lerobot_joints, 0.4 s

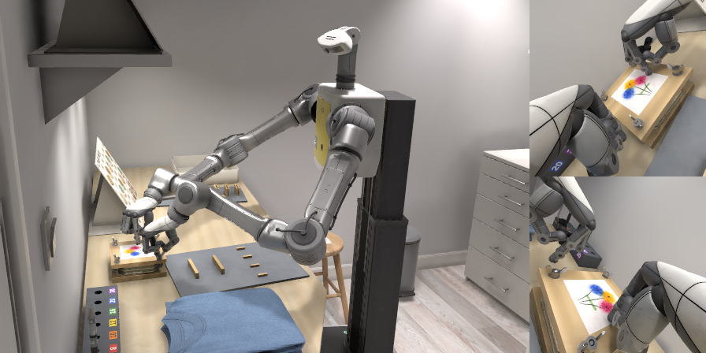R joints 58 12 -65 66 46 -27 20, 736 171 72, 15 32 -93, 60 72 35, 0, tips 22 48 87, 20 42 131, 7 47 80, -11 43 71. L joints 24 43 -28 108 32 -72 32, 650 297 78, 0 0 -100, -99 17 0, 0, tips 22 -47 87, 19 -51 134, 7 -47 80, -11 -44 71. Torso joints 762. Base. Camera 496 1715 772, -10 -95 -30, -99 10 2
{"right_j1.pos": 58.2, "right_j2.pos": 11.6, "right_j3.pos": -65.0, "right_j4.pos": 66.3, "right_j5.pos": 45.9, "right_j6.pos": -27.4, "right_j7.pos": 19.9, "right_grip.pos": 0, "right_thumb_x.pos": 22.5, "right_thumb_y.pos": 47.6, "right_thumb_z.pos": 86.6, "right_index_x.pos": 20.2, "right_index_y.pos": 42.5, "right_index_z.pos": 130.6, "right_middle_x.pos": 6.9, "right_middle_y.pos": 47.3, "right_middle_z.pos": 80.3, "right_ring_x.pos": -10.9, "right_ring_y.pos": 43.5, "right_ring_z.pos": 71.4, "left_j1.pos": 24.2, "left_j2.pos": 42.7, "left_j3.pos": -28.0, "left_j4.pos": 107.7, "left_j5.pos": 31.8, "left_j6.pos": -72.2, "left_j7.pos": 31.9, "left_grip.pos": 0, "left_thumb_x.pos": 22.4, "left_thumb_y.pos": -47.4, "left_thumb_z.pos": 86.7, "left_index_x.pos": 18.6, "left_index_y.pos": -51.2, "left_index_z.pos": 134.3, "left_middle_x.pos": 6.7, "left_middle_y.pos": -47.2, "left_middle_z.pos": 80.4, "left_ring_x.pos": -10.7, "left_ring_y.pos": -43.5, "left_ring_z.pos": 71.4, "t1.pos": 761.6, "forward.pos": 0.0, "left.pos": 0.0, "turn_left.pos": 0.0}

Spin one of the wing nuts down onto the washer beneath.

{"right_j1.pos": 57.6, "right_j2.pos": 10.7, "right_j3.pos": -65.8, "right_j4.pos": 63.9, "right_j5.pos": 46.4, "right_j6.pos": -26.2, "right_j7.pos": 18.8, "right_grip.pos": 0, "right_thumb_x.pos": 22.8, "right_thumb_y.pos": 47.7, "right_thumb_z.pos": 86.7, "right_index_x.pos": 18.2, "right_index_y.pos": 46.7, "right_index_z.pos": 131.7, "right_middle_x.pos": 6.9, "right_middle_y.pos": 47.2, "right_middle_z.pos": 80.8, "right_ring_x.pos": -10.2, "right_ring_y.pos": 43.4, "right_ring_z.pos": 71.3, "left_j1.pos": 28.1, "left_j2.pos": 38.7, "left_j3.pos": -30.6, "left_j4.pos": 104.5, "left_j5.pos": 29.5, "left_j6.pos": -73.6, "left_j7.pos": 33.4, "left_grip.pos": 0, "left_thumb_x.pos": 22.8, "left_thumb_y.pos": -47.4, "left_thumb_z.pos": 86.3, "left_index_x.pos": 18.9, "left_index_y.pos": -51.9, "left_index_z.pos": 134.3, "left_middle_x.pos": 6.4, "left_middle_y.pos": -47.4, "left_middle_z.pos": 80.5, "left_ring_x.pos": -10.8, "left_ring_y.pos": -43.5, "left_ring_z.pos": 71.0, "t1.pos": 760.4, "forward.pos": 0.0, "left.pos": 0.0, "turn_left.pos": 0.0}
